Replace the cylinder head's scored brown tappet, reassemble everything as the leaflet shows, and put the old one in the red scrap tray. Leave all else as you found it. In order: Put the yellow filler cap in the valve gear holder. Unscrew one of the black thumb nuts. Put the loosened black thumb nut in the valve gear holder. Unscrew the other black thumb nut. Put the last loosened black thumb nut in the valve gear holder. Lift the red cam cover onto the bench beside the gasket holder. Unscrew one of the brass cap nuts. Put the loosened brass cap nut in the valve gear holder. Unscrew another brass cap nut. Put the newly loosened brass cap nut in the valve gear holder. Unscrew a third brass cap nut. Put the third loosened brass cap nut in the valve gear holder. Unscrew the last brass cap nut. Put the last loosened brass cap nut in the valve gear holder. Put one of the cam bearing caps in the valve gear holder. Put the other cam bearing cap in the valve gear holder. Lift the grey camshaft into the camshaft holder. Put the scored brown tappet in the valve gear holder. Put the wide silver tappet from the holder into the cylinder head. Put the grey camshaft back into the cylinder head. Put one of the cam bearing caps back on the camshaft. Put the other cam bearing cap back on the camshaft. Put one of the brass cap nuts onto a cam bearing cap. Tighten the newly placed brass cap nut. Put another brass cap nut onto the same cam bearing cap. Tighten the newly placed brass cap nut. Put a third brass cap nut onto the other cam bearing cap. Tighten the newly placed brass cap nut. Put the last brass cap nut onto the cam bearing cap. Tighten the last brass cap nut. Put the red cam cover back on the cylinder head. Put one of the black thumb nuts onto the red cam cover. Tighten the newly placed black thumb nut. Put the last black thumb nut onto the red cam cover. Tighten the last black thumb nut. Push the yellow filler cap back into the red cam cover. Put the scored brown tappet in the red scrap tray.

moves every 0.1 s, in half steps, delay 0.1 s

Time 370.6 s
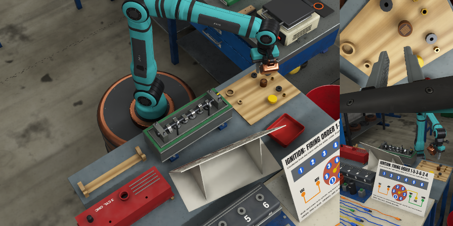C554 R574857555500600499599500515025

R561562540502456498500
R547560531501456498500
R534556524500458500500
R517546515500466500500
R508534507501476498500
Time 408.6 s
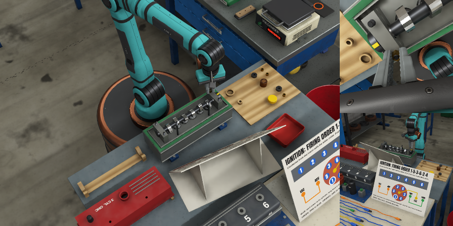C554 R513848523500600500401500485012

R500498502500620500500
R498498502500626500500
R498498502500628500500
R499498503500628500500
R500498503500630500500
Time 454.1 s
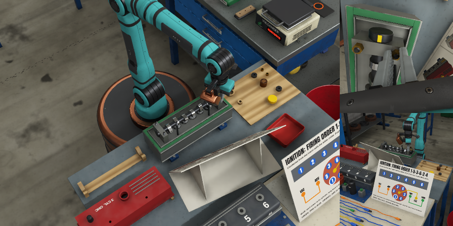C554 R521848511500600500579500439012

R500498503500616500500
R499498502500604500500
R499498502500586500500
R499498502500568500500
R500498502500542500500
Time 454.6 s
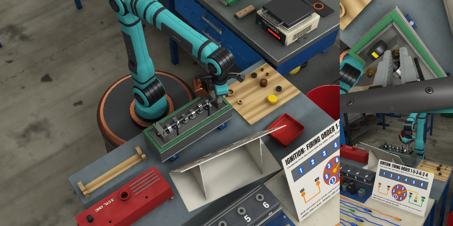C554 R521848511500600500509500400012

hold
hold
hold
R500498502500502500514
R500498502500502500512
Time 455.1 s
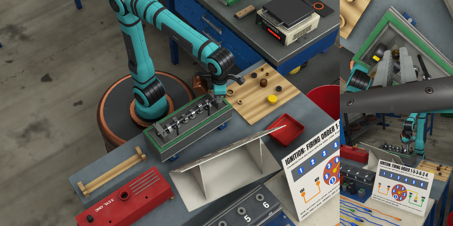C554 R521848511500600500496500400014

hold
hold
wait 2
R498482502500498500500
R498468502500494500500
R502460506500480500500
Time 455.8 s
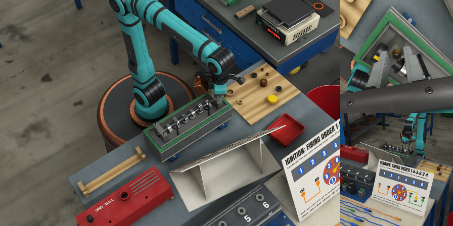C554 R522847511500600500496500400024

R506462510500468500500
R514470516500458500500
R519476521500456500500
R527482528500454500500
R532488533500456498500
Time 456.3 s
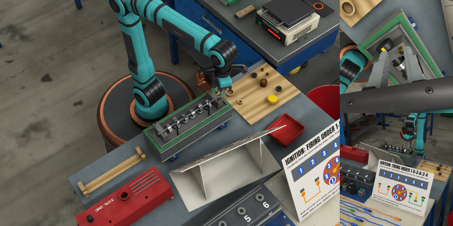C554 R524840514500600500523500403024

R539494540501454498500
R543498545500456500500
R548502550500456500500
R551506552500456500500
R555510556501454498500
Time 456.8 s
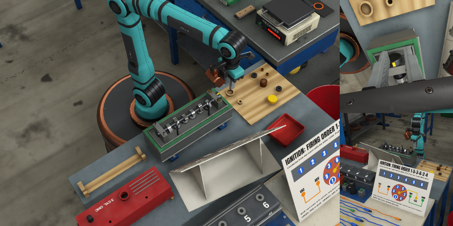C554 R535840525500600499559500419024

R559514558501454498500
R560520562501454498500
R561522563500456500500
R562526565500456500500
R564528564502456499500
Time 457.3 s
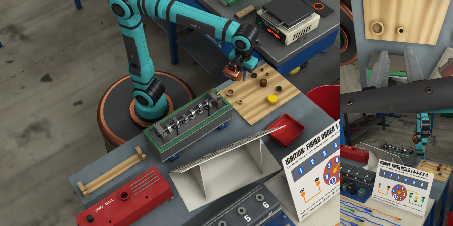C554 R548844537499600499582500442024

R565532563502456499500
R563532564502456499500
R563534563502454499500
R560538563501454497500
R560540559501456498500
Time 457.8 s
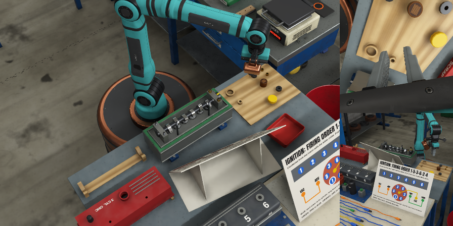C554 R563852551499600500597501475024

R556540557500456498500
R552540553500456500500
R548540548500456500500
R544540544502456498500
R539542541502456498500
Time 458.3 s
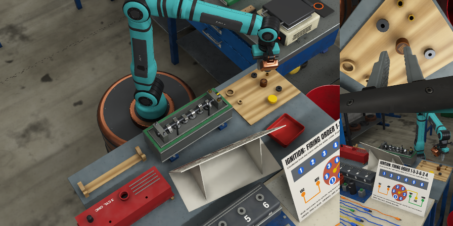C554 R576862564499600499599501510024

R534542535500454498500
R528542531500454500500
R521540523500456500500
R513538516501458498500
R507532510501466498500
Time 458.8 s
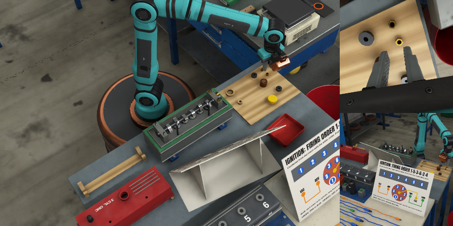C554 R584873571500600499588501547024

R502524505501476498500
R499512502
hold
R497498501500500500500
R497498501
hold
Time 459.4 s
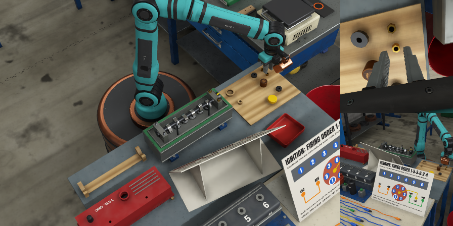C554 R584876572500600500582500557024

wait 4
R496496499
hold
hold
hold
R498508499500498500500
R498520499
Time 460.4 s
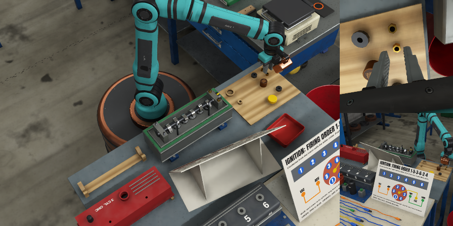C554 R584876571500600500582500557024

R498530499
R499530502
R499522502
R497514500
hold
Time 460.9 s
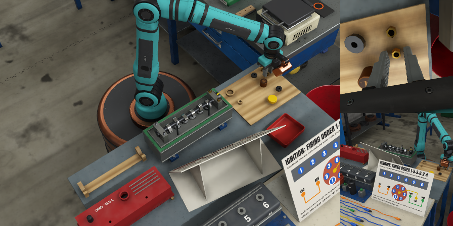C554 R584883571500600500582500557024

hold
hold
R497496500500500500476
hold
hold
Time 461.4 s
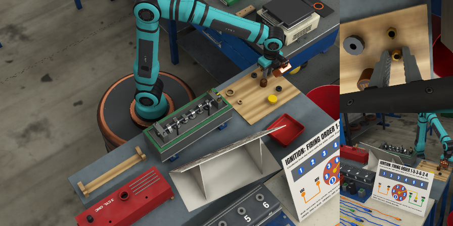C554 R584883571500600500582500557012

hold
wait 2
R497480500500494500500
R494460498500488500500
R483432490501474498500
R466416479501464498500
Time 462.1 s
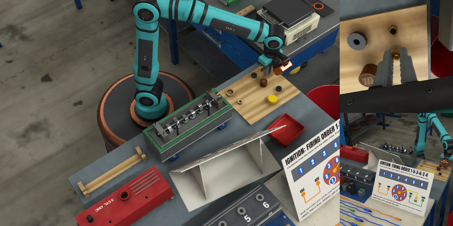C554 R584879571500600500579500561012

R447408464500458500500
R430410454500458500500
R417416446500458500500
R408424441500460500500
R403434436498462501500
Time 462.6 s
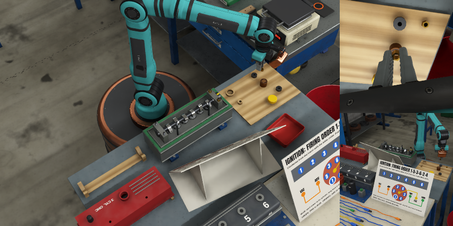C554 R570860562500600501555499583012

R400442433498464501500
R397446431498466501500
R394450430498468501500
R392456429498470501500
R391460430498470501500
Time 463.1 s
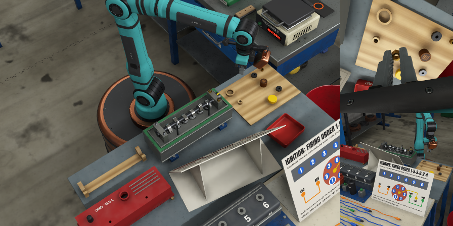C554 R547847546501600500530499595012

R392464429499470502500
R392466429499470502500
R391470427498470502500
R391474426498470500500
R389476428498470502500
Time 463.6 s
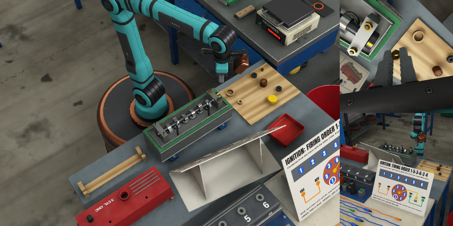C554 R523839530501600500507500600012

R389478427498472502500
R391480425500472502500
R390482426500470502500
R389486427498468502500
R387488427498468502500
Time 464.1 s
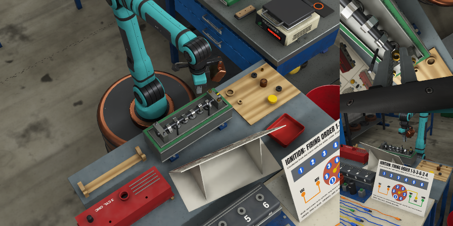C554 R498835513501600501483499599012

R389492424498466502500
R389494424500464502500
R389500425499462504500
R391506428499458504500
R401514433498456504500
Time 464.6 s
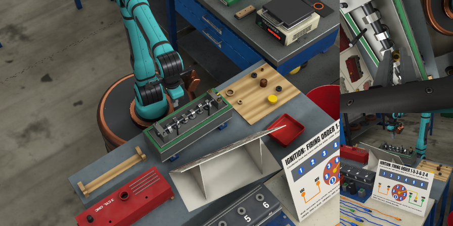C554 R473834496501600501456500590012

R412518441499456502500
R432526454499456502500
R449532467499458502500
R473534482499466502500
R487532493499478501500
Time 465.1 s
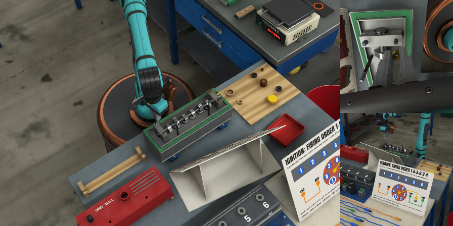C554 R457839485500600500428500569012

R496522498
hold
hold
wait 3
R503498503
hold
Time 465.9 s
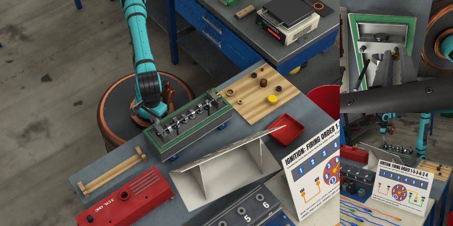C554 R456843484500600500423500564012

hold
R501498504
hold
R500498503
hold
R498500501
R498504501
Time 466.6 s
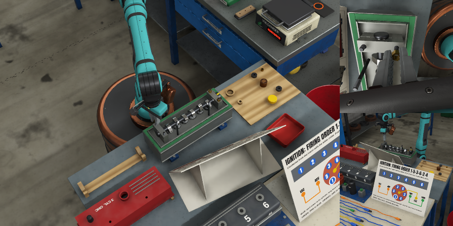C554 R456843485500600500423500564012

R498508501
R500510503
R500510503
R500508503
R498508501
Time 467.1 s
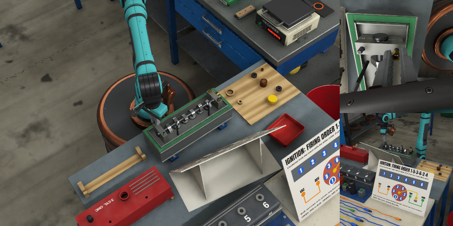C554 R456845485500600500423500564012

R498508501
R500508503
hold
hold
R500500503500544500500
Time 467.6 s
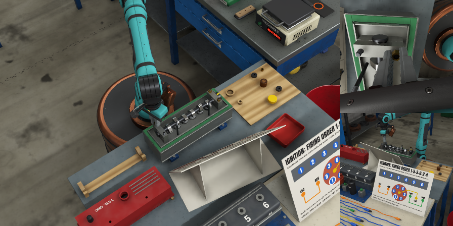C554 R456847485500600500423500564012

R500500503500590500500
R499500501500622500500
R499500502500628500500
R499500502500630500500
R500500502500630500500
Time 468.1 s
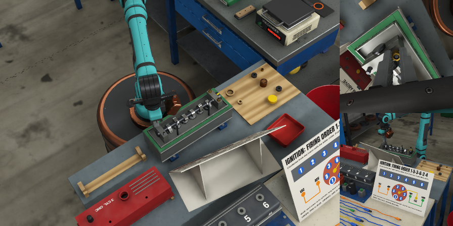C554 R456847485500600500498500600012

R500500502500630500500
R500500502500628500500
R499500503498628501500
R498500501498630501500
R499500501500630500500
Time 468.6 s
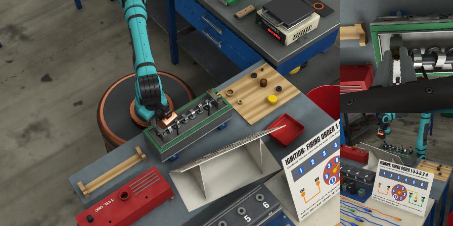C554 R456847485500600500578500563012

R499500502500630500500
R499500502500628500500
R500500502500628500500
R498500500500628500500
R498500500500630500500
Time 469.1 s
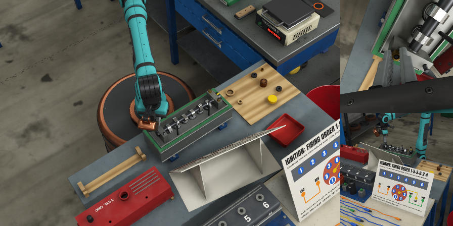C554 R456847485501600500590500457012

R498500501500630500500
R498500501500630503500
R499500502500628503500
R499500502500628500500
R497500501500628500500
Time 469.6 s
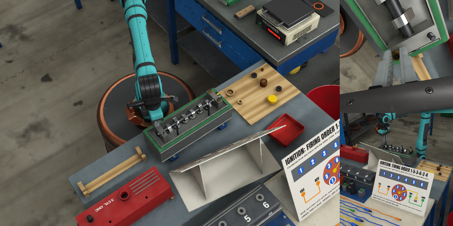C554 R456847485500600500520500402012

R498500502500630500500
R498500502500630500500
R499500503500622500500
R498500501500582500500
R498500501500540500500
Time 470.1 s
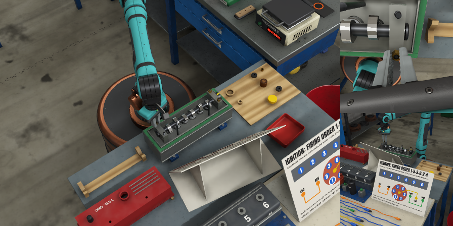C554 R456847485500600500426500433012

hold
hold
hold
R499500502500498500514
R499500502500498500511
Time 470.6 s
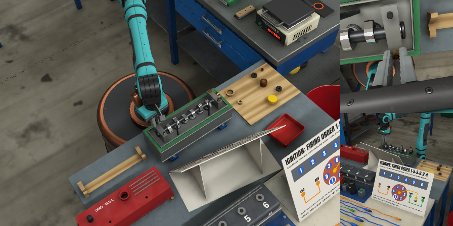C554 R456847485500600500423500437016

hold
R500498503500500500500
R499498504500492500500
R500498503500456500500
R499498502500412500500
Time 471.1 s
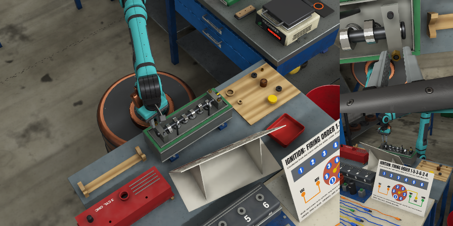C554 R456848485500600500425500434023

R499498501500384500500
R500498503500374500500
R499496503500374500500
R500496502498374500500
R500496502498374500500
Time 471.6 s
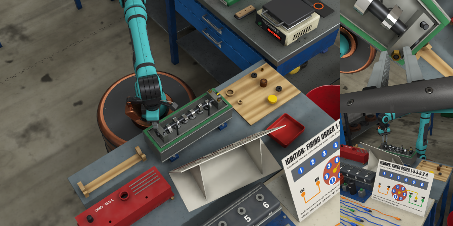C554 R456848485500600500506500400023

R500498502498372500500
R499498502500372500500
R499498502500374500500
R500498503500374500500
R499498503500374500500
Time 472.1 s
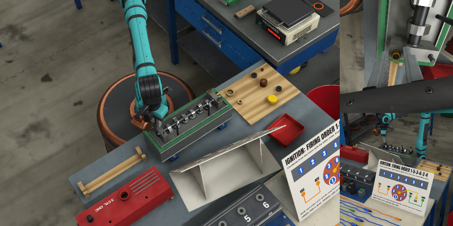C554 R456848484500600500592500461023

R499498503500372500500
R498498502500374500500
R500496502500374498500
R500496502498374498500
R499496502498372499500
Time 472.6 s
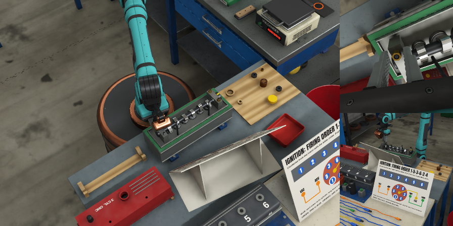C554 R456847484500600500582500557023

R499498502500372500500
R500498503500372500500
R499498503500374500500
R499498503500374500500
R498498502500374500500
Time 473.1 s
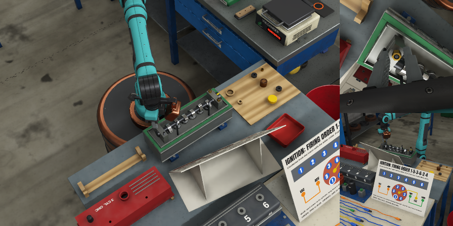C554 R456847485500600500496500600023

R500498502500374500500
R500498502500374500500
R499496502500372500500
R499498502500380500500
R500498503500418500500
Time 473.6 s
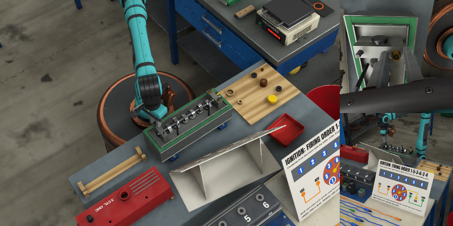C554 R456847485500600500419500558023

R499498503500460500500
hold
R501498502501500502477
R501498502
hold
